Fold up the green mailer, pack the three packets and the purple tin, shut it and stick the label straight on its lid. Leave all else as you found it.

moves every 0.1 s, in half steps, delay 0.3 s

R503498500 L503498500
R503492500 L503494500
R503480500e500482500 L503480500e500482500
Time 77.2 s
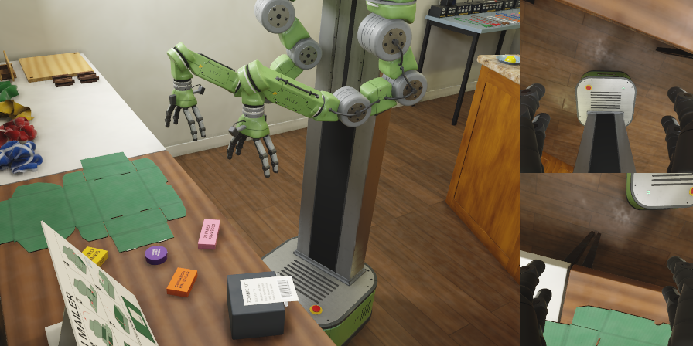C530 R439678627500600500573500432126t518426647i518574647m482574647r482426647e509643642 L497668552500600500427500568126t518574647i518426647m482426647r482574647e567631570

R501466502e500468500 L503464500e500466500
R501456502e500460500 L503458500e500460500
R503462500e500462500 L503464500e500464500
R503476500e500476500 L501476502e503474500
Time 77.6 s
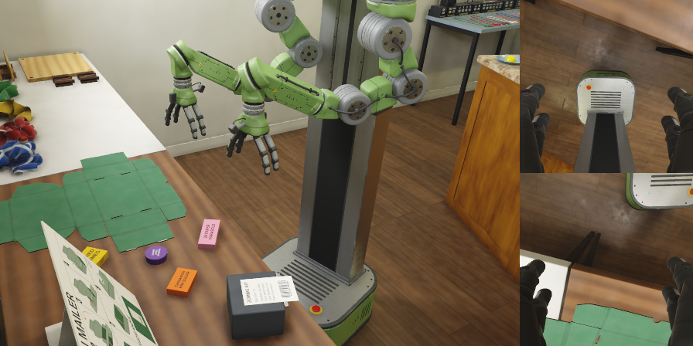C530 R439675627500600500573500432126t518426647i518574647m482574647r482426647e509641642 L497665551500600500427500568126t518574647i518426647m482426647r482574647e567629570

Le500488500
hold
hold
L503498500
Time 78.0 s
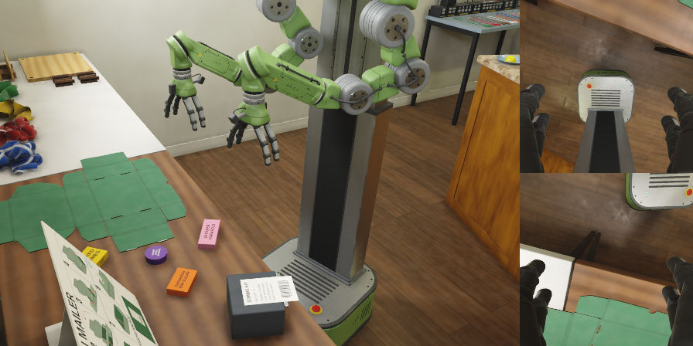C530 R439668627500600500573500432126t518426647i518574647m482574647r482426647e509634642 L497658552500600500427500568126t518574647i518426647m482426647r482574647e567621570

hold
B502498497
B509492489
B519483476
B529474464
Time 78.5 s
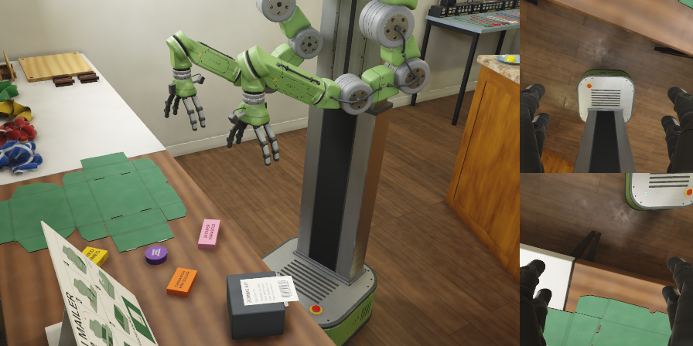C530 R439669627500600500573500432126t518426647i518574647m482574647r482426647e509634642 L497658552500600500427500568126t518574647i518426647m482426647r482574647e567621570

B537467454
B543462447
B545459444
R501498502 B544459444
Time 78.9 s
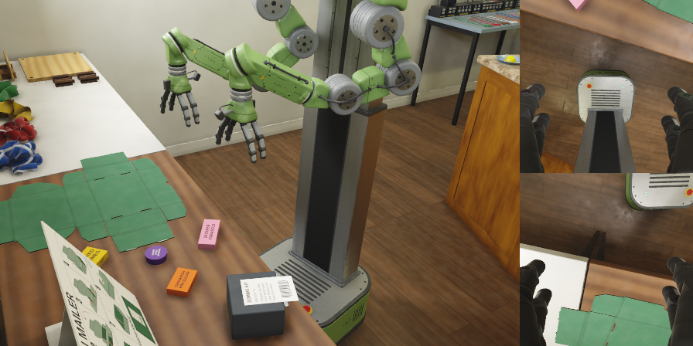C530 R428668636499600500567500426126t518426647i518574647m482574647r482426647e495634646 L480658556499600500433499574126t518574647i518426647m482426647r482574647e546621569

B540463448
B534469456
B526476466
B516485479
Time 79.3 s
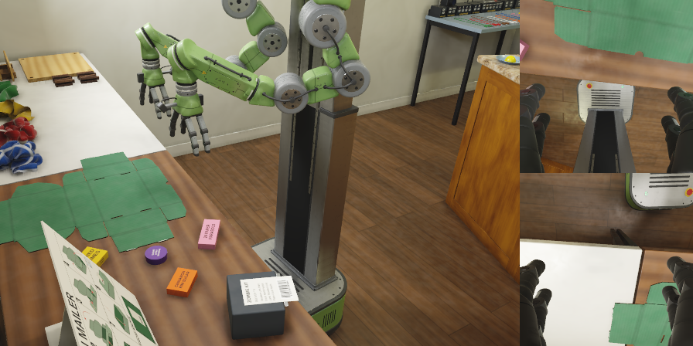C530 R404669657501600500554500416126t518426647i518574647m482574647r482426647e475633655 L442659570500600500446500584126t518574647i518426647m482426647r482574647e512621571

B507494491
hold
hold
hold
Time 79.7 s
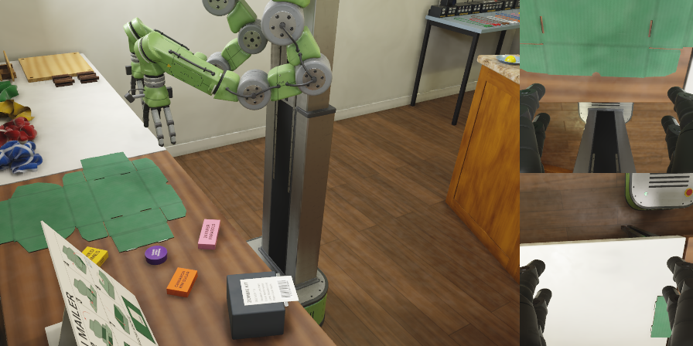C530 R394669671501600500546499411126t518426647i518574647m482574647r482426647e467633661 L424659580501600500454500589126t518574647i518426647m482426647r482574647e498621574

hold
hold
hold
hold
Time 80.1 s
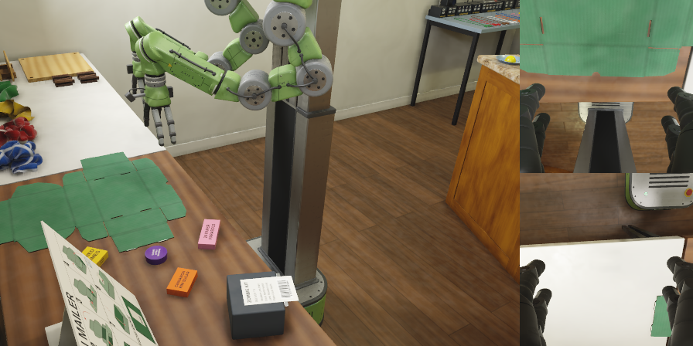C530 R396668670500600500546500411126t518426647i518574647m482574647r482426647e466633661 L426658579500600500453500589126t518574647i518426647m482426647r482574647e498621574

hold
hold
hold
hold
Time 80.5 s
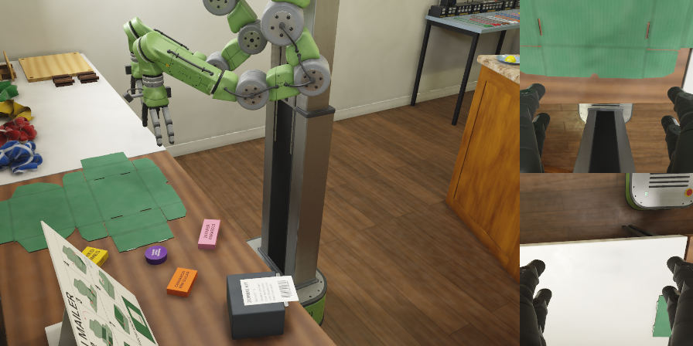C530 R395669670500600500546500411126t518426647i518574647m482574647r482426647e466633661 L425658580500600500453500589126t518574647i518426647m482426647r482574647e498621574

hold
hold
hold
hold
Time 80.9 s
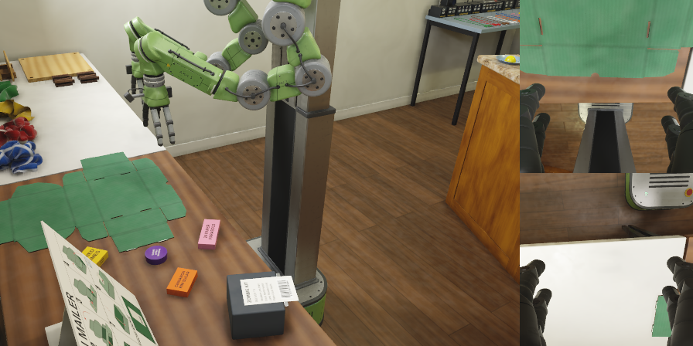C530 R395668670500600500546500411126t518426647i518574647m482574647r482426647e466633661 L425658580500600500453500589126t518574647i518426647m482426647r482574647e498621574

hold
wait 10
R501498502 L500500497t500499500i500501500m500501500r500499500
R499498513507496500500t500506500i500494500m500494500r500506500 L497500485494500502500t500494500i500506500m500506500r500494500
R495498528516490501500t500512500i500489500m500489500r500511500e498496501 L489498468486500505500t500488500i500512500m500512500r500488500
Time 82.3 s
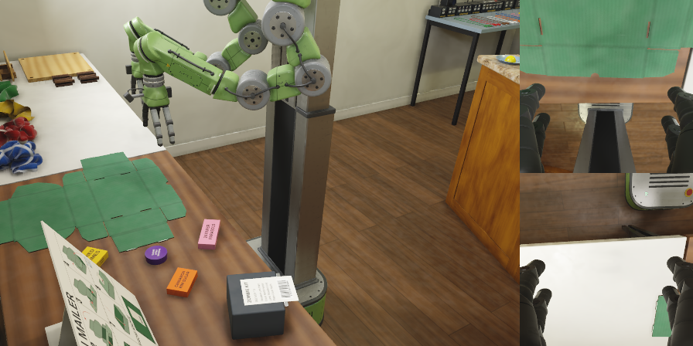C530 R395668670500600500546500411126t518426647i518574647m482574647r482426647e466633661 L425658580500600500453500589126t518574647i518426647m482426647r482574647e498621574

R489496543524484502500t500511500i500489500m500489500r500511500e497494500 L483496448481500508500t500489500i500511500m500511500r500489500
R482492557532480504500t500509499i500489499m500489499r500510499e496492501 L476494433475500510500t500491500i500511500m500511500r500489500
R473484569540476504500t500506500i500489500m500489500r500511500e490494500 L469490416468502513500t500494500i500511500m500511500r500489500
R466476576547472503500t500505500i500489500m500489500r500511500 L465484404462502515500t500495500i500511500m500511500r500489500
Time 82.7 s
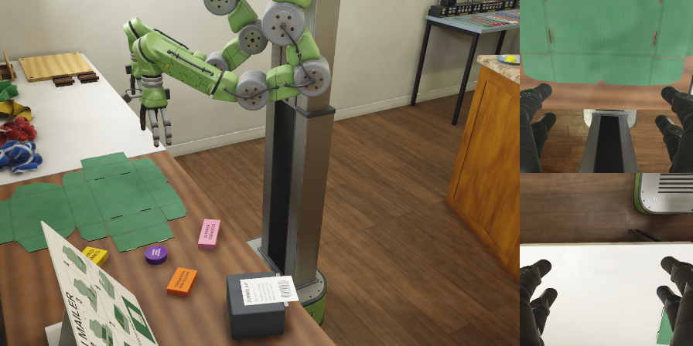C530 R394668676499599510552509415110t518437647i518563647m482563647r482437647e466633661 L422658573497600492453506588109t518563647i518437647m482437647r482563647e497622574

R460464578550468504500t500505500i500488500m500488500r500512500 L462474399458502518500t500495500i500511500m500511500r500489500
R457458573550468504500t500507500i500489497m500489497r500511497 L463468401458502518500t500493500i500511497m500511497r500489497
R452450567550468504500t500508500i500489492m500489492r500511492 L463460404458504518500t500492499i500511492m500511492r500489492
R449442559551468503500t500509500i500487486m500487486r500513486 L464454405456504517500t500492499i500512486m500512486r500488486
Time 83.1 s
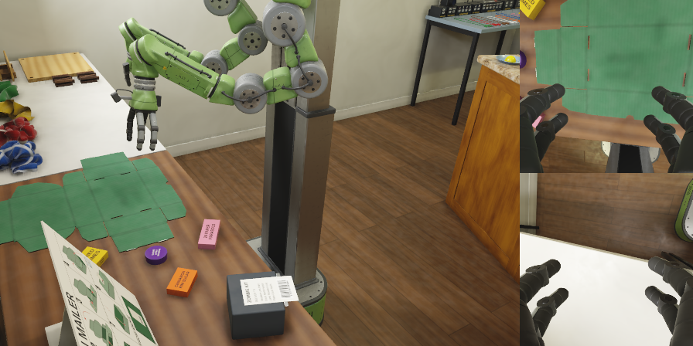C530 R386663693492591540567534435089t518445647i518550647m482550647r482450647e463632661 L414655552487593467453524585089t518555647i518450647m482450647r482550647e495624573

R446436549551468503500t500509496i500488487m500488487r500512487 L465448410456506517500t500491496i500512487m500512487r500488487
R444430543551468505500t500509493i500489492m500489492r500511492 L464442412456506517500t500491493i500511492m500511492r500489492
R442426532550466504500t500509489i500490497m500490497r500510497 L465436417456508517500t500491490i500511497m500511497r500489497
R438422523551466503500t500512488i500490499m500490499r500510499 L467432423457510516500t500488488i500510499m500510499r500490499
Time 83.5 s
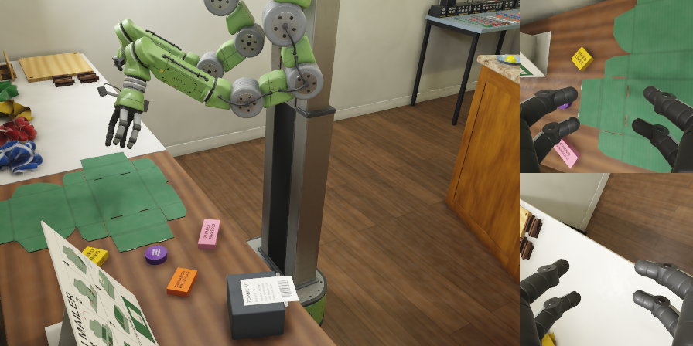C530 R374651707479571567579553468060t518456646i518532634m482532634r482468634e459634661 L406645531475577441452543576061t518544645i518467634m482467634r482533634e492627571

R437420511551468503500t500510492i500495500m500495500r500505500 L466428433457510516500t500490492i500506500m500506500r500494500
R437418501550468504500t500508495i500495500m500495500r500505500 L467424440457512516500t500492496i500505500m500505500r500495500
R437416488551466503500t500508498r500504500 L466422446456514514500t500494499
R438418478551466503500r500503500 L466422453456514514500t500495500
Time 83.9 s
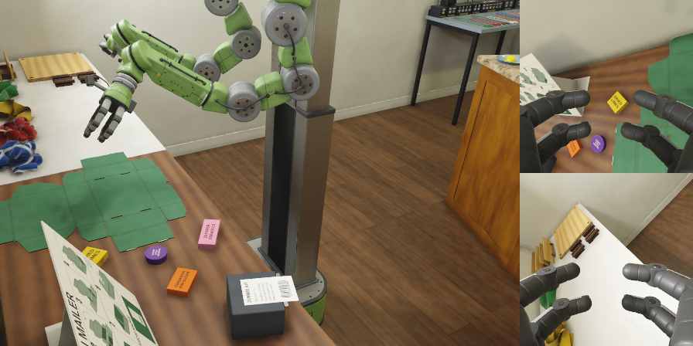C530 R360634713460544580581558508035t518470632i518521631m482521631r482478631e456636660 L397630514464552423450559563035t518530632i518479631m482479631r482521631e490629570

R439418467550468504500t500505500 L468420462458516513500t500493500
R441418459550468501500t500504500 L469420471458518513500t500497499i500503499m500503499r500497499
R443424448550466501500t500500499i500498499m500498499r500502499 L469424478458518510500t500495497i500508496m500508496r500492496
R444426439550466504500t500502498i500494497m500494497r500506497 L468424486457520509500t500500499i500501499m500501499r500499499
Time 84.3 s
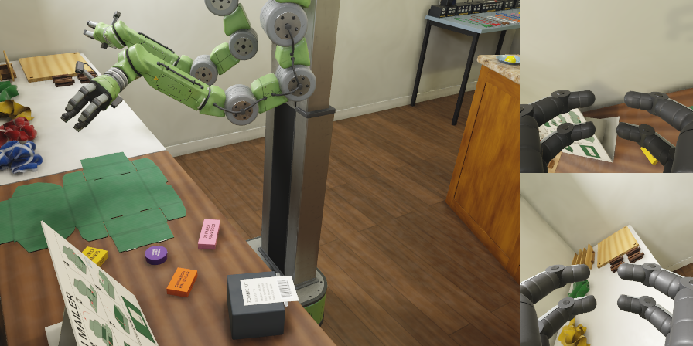C530 R345616709441514579574549547024t518478630i518519631m482519631r482482631e454637660 L389613503452523415450572548025t518522631i518481631m482481631r482519631e488631568

R449432429551466503500t500501500i500499499m500499499r500501499 L468428496459522508500t500498501i500498501m500498501r500502501
R453436421550466501500t500502501i500502501m500502501r500498501 L468434503459522505500i500496502m500496502r500504502
R457442413550466501500 L467440509461524504500
R461446405550466504500 L467444516460526502500
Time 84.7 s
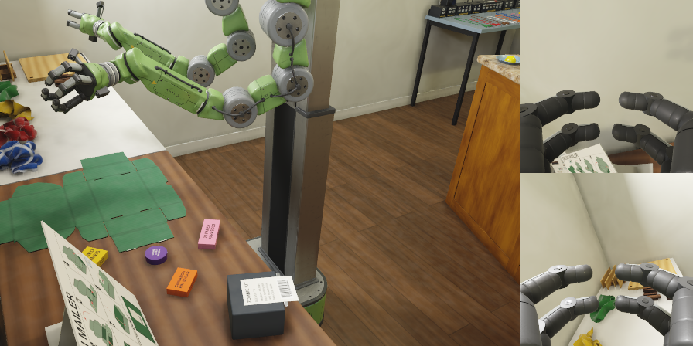C530 R332599696424487563559526577018t518481629i518515629m482515629r482485629e451637659 L381596500440495420451581532019t518519630i518484629m482484629r482516629e487632566

R466454399550466504500 L469454522460526499500
R473462394551468503500 L469462529463528497500
R479472389550466501500 L470470534464530494500
R484480386550466501500 L471480535463530492500
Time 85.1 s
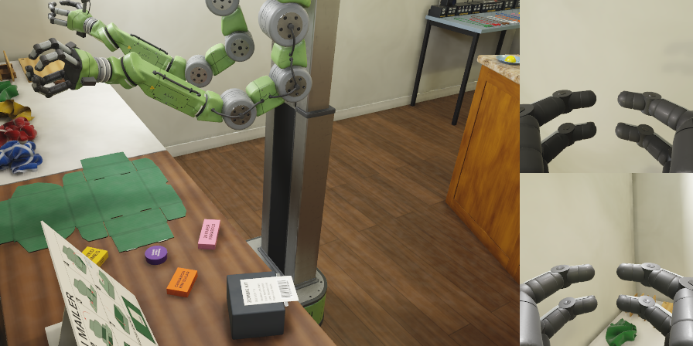C530 R322588675412468535539495592020t518482630i518518630m482518630r482482630e449636658 L373584504428473436454588515019t518518631i518482630m482482630r482518630e486632564

R491488385550466504500 L474490539464528491500
R496496385550466504500 L478498541467528489500
R501506386550466501500e499480498 L480506541468530486500e514418495
R507514387550466501500 L483518544468530483500e506450491
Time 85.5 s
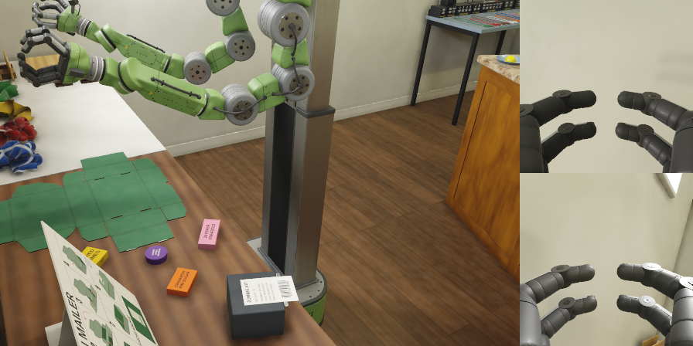C530 R318583650408461501518461590020t518482630i518518630m482518630r482482631e448632657 L365579512415464461461592500019t518518631i518482630m482482630r482518630e488625562

R512530380554464500500 L483534542470530479500e499476488
R518538388551464503500 L485544538471530477500e495490486
R524540396548464502500 L493548535471528474500e495496486
R530544405548466502500 L499554533473528473500e495500486
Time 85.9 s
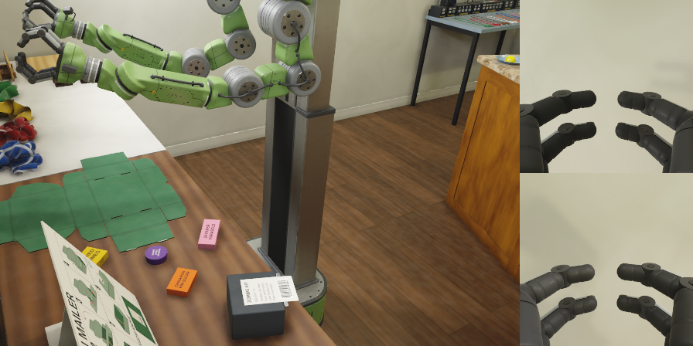C530 R318585627412464470501434575020t518482630i518518631m482518630r482482631e447629657 L361582521407467484469594487020t518518631i518482630m482482630r482518630e490614561

R537550412550466504500e490496497 L505560528475528472500e494504485
R542558418548466502500e492494499 L512568523476526470500e493510483
R545562426548464502500 L517572517477524468500
R545566433548464502500 L521576512477522468500
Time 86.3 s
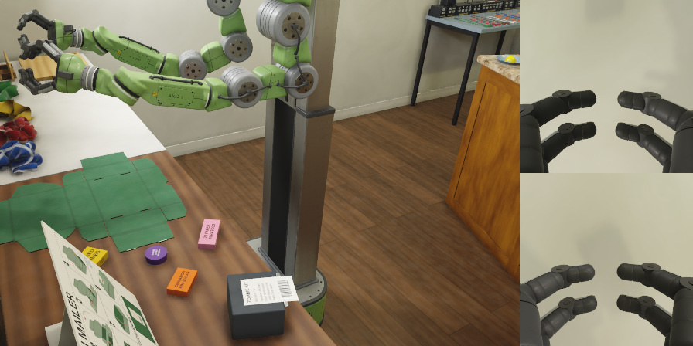C530 R324597602425482436487410541020t518482630i518518631m482518630r482482631e444631655 L359595529402487512484594471020t518518631i518482630m482482630r482518630e489614558

R548570443548464502500 L527578507478522466500
R552576453548464502500 L534580503480522465500
R556576465548464502500 L542578497479520464500
R556576475548464502500 L547578491480518462500
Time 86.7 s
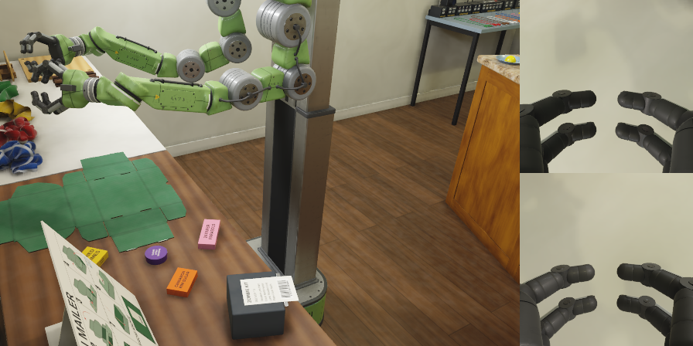C530 R334612587444507417483402503020t518482630i518518631m482518630r482482631e442630654 L364613532405514528500590456020t518518631i518482630m482482630r482518630e489614555

R556576485548464502500 L554578486480518462500
R555578495548464502500 L559576480480518462500
R553576506548462502500 L564574476482516461500
R553574516548462502500 L571570471484514460500
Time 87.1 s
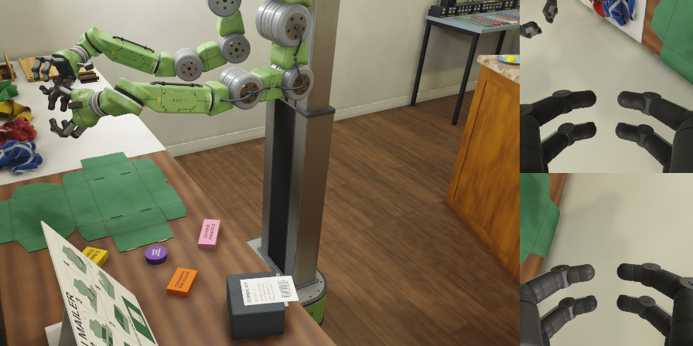C530 R345627581463533413488405470020t518482630i518518631m482518630r482482631e441629653 L372629531415539536514582444020t518518631i518482630m482482630r482518630e489613554

R550570525546464502500 L575566468482514458500
R549566534546464502500 L580562464482514458500
R544558544547462501500e495434494 L584556459482512461500e493540483
R541554554549462499500e495432494 L589552456484510460500e495546489
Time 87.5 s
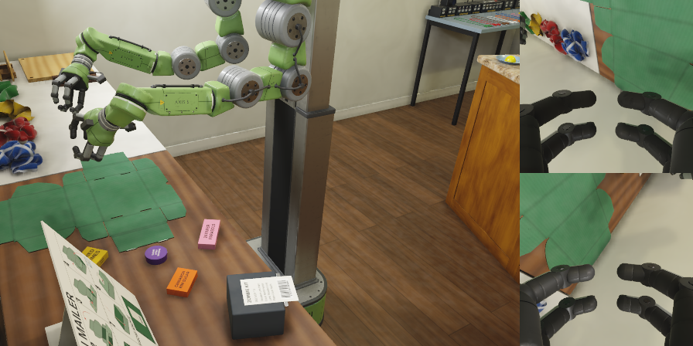C530 R358647584487564424504424435020t518482630i518518631m482518630r482482631e439626651 L389648524438569537531565430020t518518631i518482630m482482630r482518630e488610550

R539548561547462501500 L590544455484510460500
R533544563546464502500 L589538453484510460500
R523530560540468501500 L578528458484508464500
R516520553534474500500 L564518466487506472500
